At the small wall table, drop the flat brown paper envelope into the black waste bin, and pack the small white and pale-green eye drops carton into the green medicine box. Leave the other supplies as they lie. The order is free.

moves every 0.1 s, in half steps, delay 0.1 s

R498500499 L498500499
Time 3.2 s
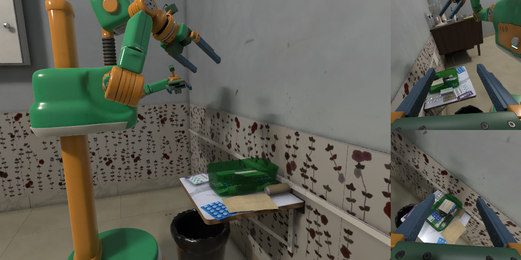C511 R510489441564552556574476437080e463502384 L484510533520517404403515482080e425511576

hold
R501504498503502502500
R506510499505504506500
R511518498509506511500
R514524498513510517500e509516504
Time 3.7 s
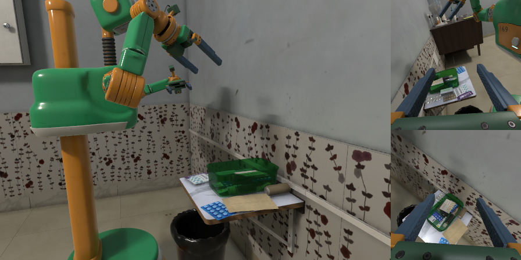C511 R512492441563553556573482434080e463504384 L484510533520517404403515482080e425511576

R518532499515512521500e514518508
R520540502516512526500e514520508
R521548508516512529500e519524511
R523554516516514532500e524528515
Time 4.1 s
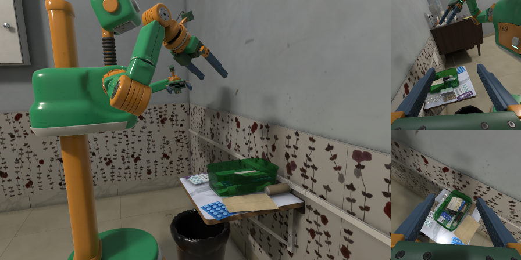C511 R516500442558558557569504427080e466509386 L485510533520517404403515482080e425511576

R521560525517514535500e530532520
R519564536515514538500e534530525
R514568545512512538500e536526529
R509570556509510539500e538524533
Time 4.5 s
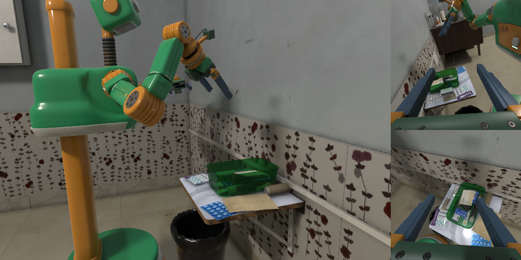C511 R521514450546566559557529423080e473515391 L485510533520517404403515482080e425511576

R502572566505508538500e542522538
R495570571499508536500e546516546
R488568575492506531500e545510547
R483564574487504528500e546506553 L497500500
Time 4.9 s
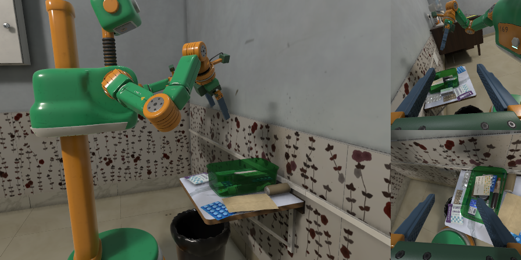C511 R521528463531576557544542421080e480518398 L485510533520517404403515482080e425511576

R478562571482504521500e544498555
R476560564477504515500e542488555
R476556554474504508500e537482554
R478552544473506503500e533480554
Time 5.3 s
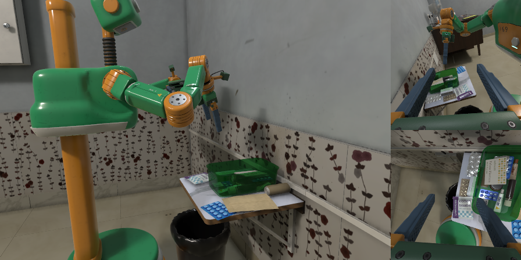C511 R515543479521589541535533412080e491517413 L484510533520517404403515482080e425511576

R484548533474506496500e526482549
R490542520473506490500e523474546
R495536511472506487500e520472544
R500528503475504484500e515474541
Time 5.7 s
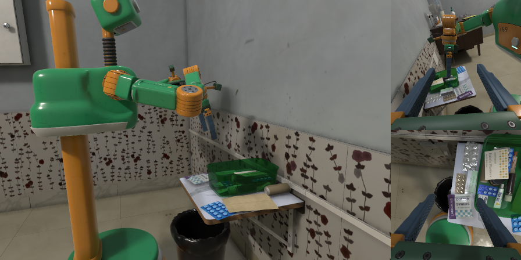C511 R513553484527594521533511406080e496512424 L484510534520517404403515482080e425511576

R505522496479504482500e510476537
R509518494481506481500e509474529
R511512491484504481500e506476529
R511508491487504483500e504482518
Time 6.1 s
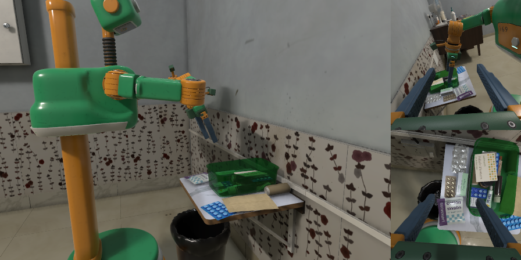C511 R514557484539592507530495405080e498508429 L484510534520517404403515482080e425511576

R510504493489502487500e503486517
R507502493493502493500e502488511
R504500495496500495500
R500500497
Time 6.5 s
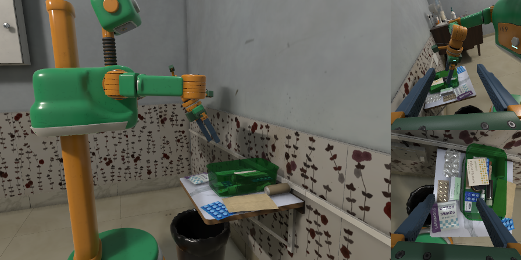C511 R516558483547588500528485405080e499504433 L484510534520517404403515482080e425511576

hold
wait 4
R498500496
hold
hold
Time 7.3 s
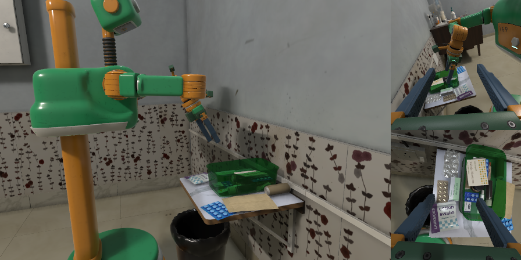C511 R516558483547588500528485405080e498504433 L484510534520517404403515482080e425511576

R498502499500502500463
R499510502
R502522504
R503528507
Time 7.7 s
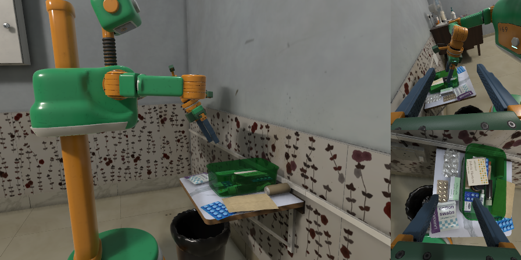C511 R516560483547588499527485405045e498505434 L484510534520517404403515482080e425511576

R503528507
R501528506501502498500
R504530505
R509536504
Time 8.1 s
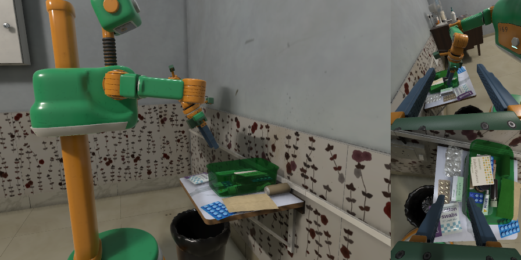C511 R517565484547588499527485405043e498508435 L484510534520517404403515482080e425511576

R518544503
R529558501502500501500
R536568501
R536566501
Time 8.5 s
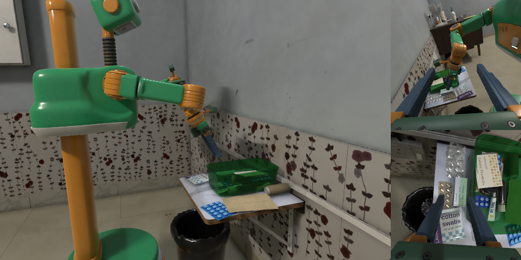C511 R522577485547588499526485405043e497515436 L484510534520517404403515482080e424511576

R532558501
R518542499
R506526499
R498512503
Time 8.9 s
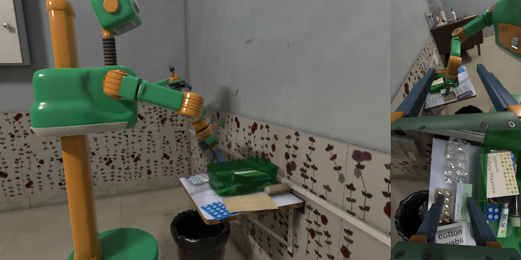C511 R527588486547588499526485405043e496519438 L484510534520517404403515482080e424511576

R497504510
R495504516
R495502516
R495492511
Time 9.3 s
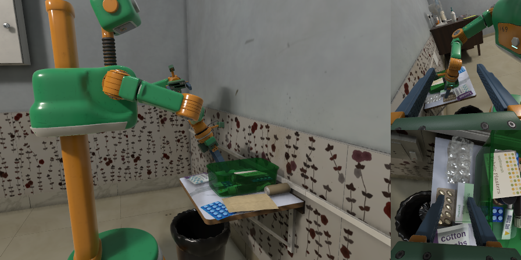C511 R527589488548588499526484405044e495520440 L484510533520517404403515482080e425511576

R498484503
R502486487
R506494472
R505498476
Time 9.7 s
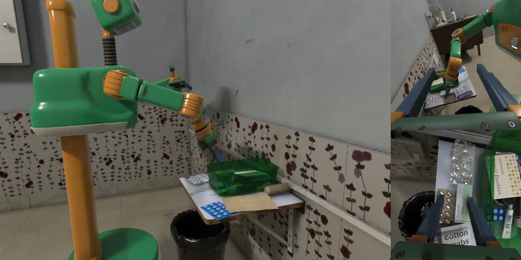C511 R527587487547588499526485405043e496518438 L484510534520517404403515482080e424511576

hold
R498500499
hold
R500502497
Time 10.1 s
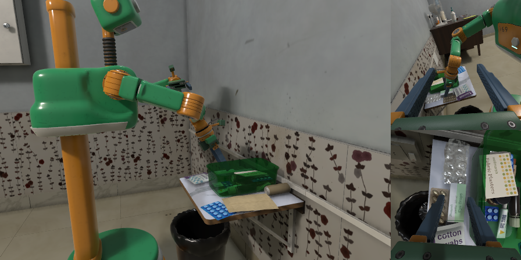C511 R527587485547588499526485405043e496518437 L484510534520517404403515482080e425511576

R501508496
R501514491
R501520491
R502520494500500500489
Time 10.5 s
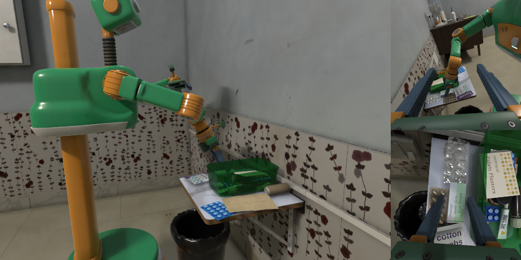C511 R527588485547588499526485405043e496519437 L484510534520517404403515482080e425511576

R500514497
R498510499
hold
hold
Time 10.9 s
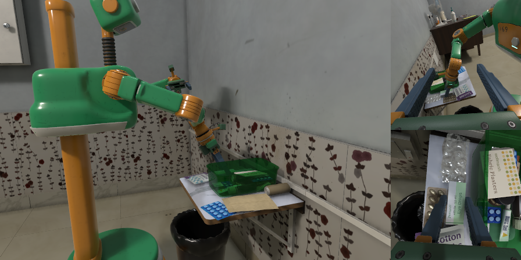C511 R528591484548588499526485405035e495520437 L484510533520517404403515482080e425511576

hold
hold
R498488499
R497466500
R496432502
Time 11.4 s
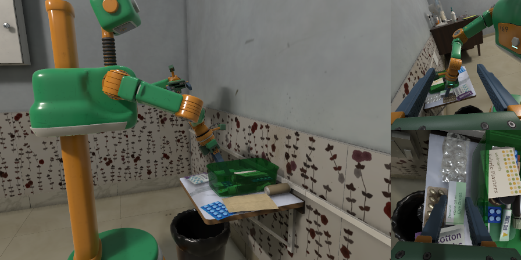C511 R528589484547588499526485405035e496519436 L485510534520517404403515482080e425511576

R493408500e513452489
R491410479504500501500e510446465
R487426453508498503500
R486458428510496503500
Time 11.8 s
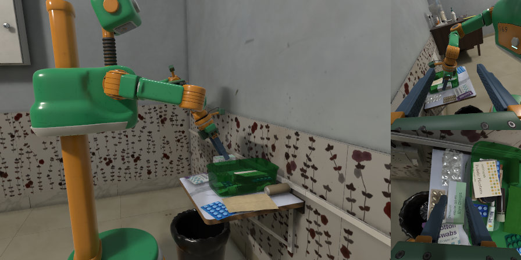C511 R527572482547588502527488404035e498509428 L484510534520517404403515482080e424511576

R482488413512496504500
R484502424509498504500
R487504446506498502500
R494504471
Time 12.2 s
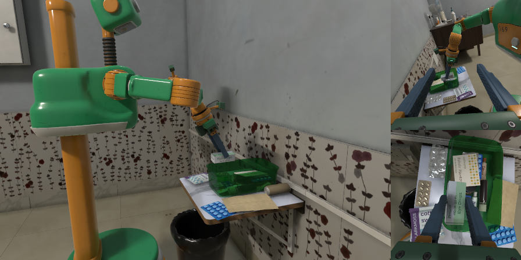C511 R524568466545589510530496405035e491508409 L484510533520517404403515482080e425511576

hold
R500502497499502502500
R498500499
hold
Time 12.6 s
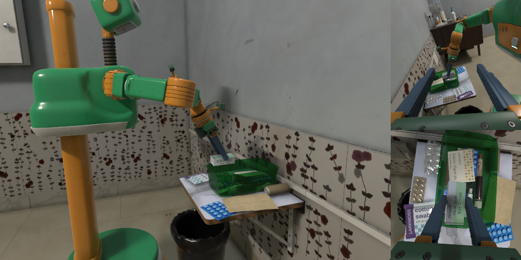C511 R524569464544589511530497405035e490508408 L484510533520517404403515482080e425511576

R498502499
R500516497
R501532496500502500500
R501552496
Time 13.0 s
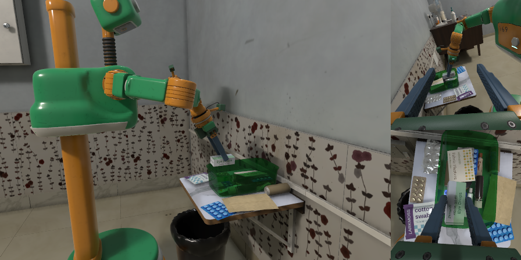C511 R524571464544589510529496404035e490509408 L484510533520517404403515482080e425511576

R501564496500502500500
R500558497
R500546497
R498534499
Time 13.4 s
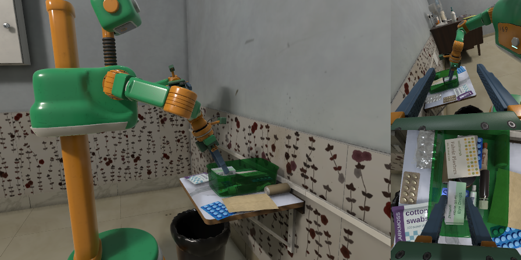C511 R524583463544589509528496404035e490515409 L484510533520517404403515482080e425511576

R497526500501500498508
R500516500
hold
hold
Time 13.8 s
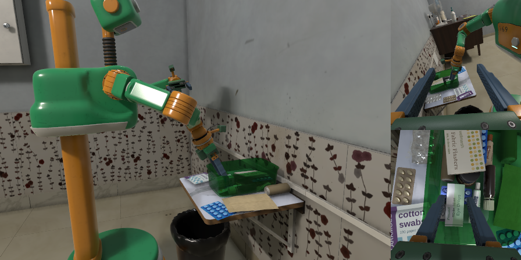C511 R524588463545589510528496404043e490517410 L484510533520517404403515482080e425511576

R498500499
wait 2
R498482499
R497460498
R494432495e502464487
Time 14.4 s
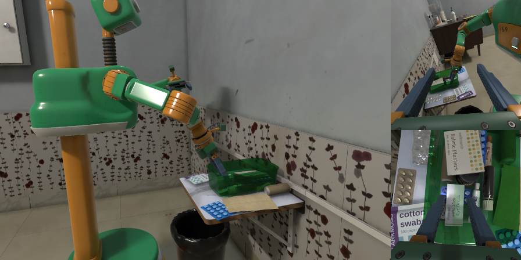C511 R524584463545589510528496404043e490515409 L484510533520517404403515482080e425511576

R492418487500502500500e500452480
R495432456502504501500e479460460
R495456425502508501497
R495480405502510501500
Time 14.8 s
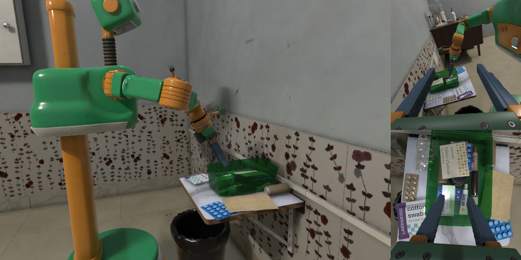C511 R523571457545589510526498404043e488508404 L484510534520517404403515482080e425511576

R495498398502510501500
R498506397503510502500
R499506403502512501500
R499504420500510500500
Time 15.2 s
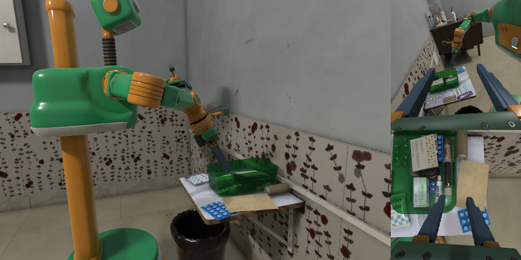C511 R523570434545589508518500402040e469504387 L484510533520517404403515482080e425511576

R498502444500506500500
R498502469
hold
hold
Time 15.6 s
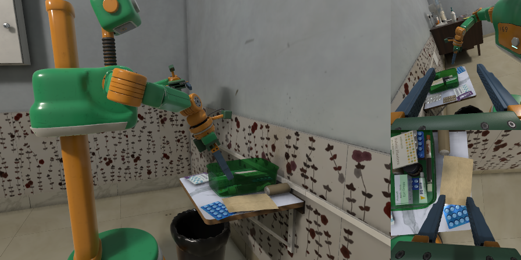C511 R523570426545589507516500401040e464503385 L484510533520517404403515482080e425511576

hold
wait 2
R499500502
hold
hold
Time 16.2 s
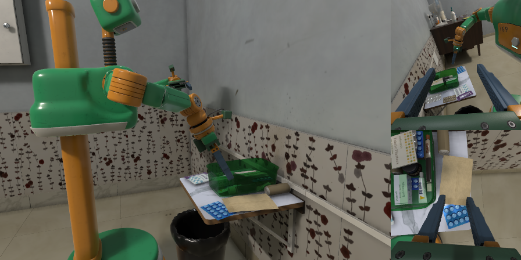C511 R523570426545589507516500401040e464503385 L484510533520517404403515482080e425511576

hold
R503516500
R507538500500502500500
R513562502
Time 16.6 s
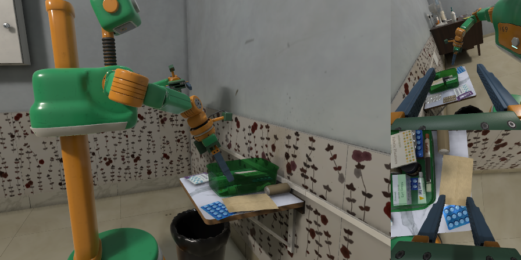C511 R524573426545589507515500401040e465503385 L484510533520517404403515482080e425511576

R518578503500502500500
R519576501
R514564501
R509546501
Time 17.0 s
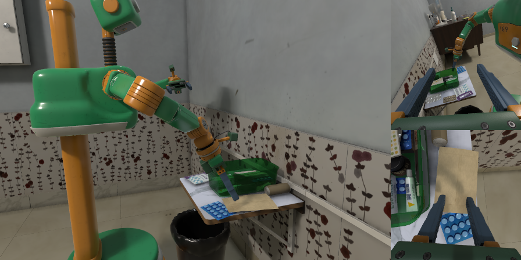C511 R528590427544589507514500401040e473509390 L485510533520517404403515482080e425511576

R503532500
R501522498
R500516500501502498497
R501518498500502500496
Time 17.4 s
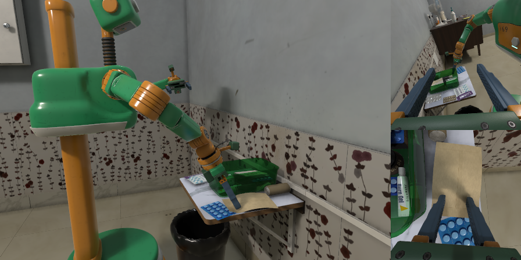C511 R528594427546589507514500401039e475511391 L484510534520517404403515482080e425511576

R501518498499500502509
hold
hold
hold
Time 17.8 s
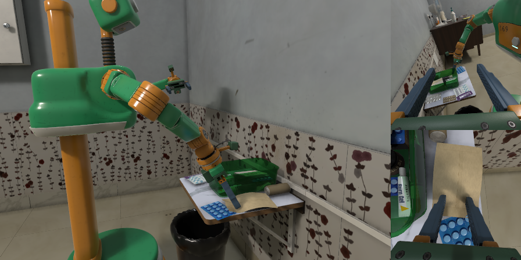C511 R528594427546588507514500401038e474511391 L484510534520517404403515482080e425511576

hold
hold
R501518498500500503463
R501516498
R501514496
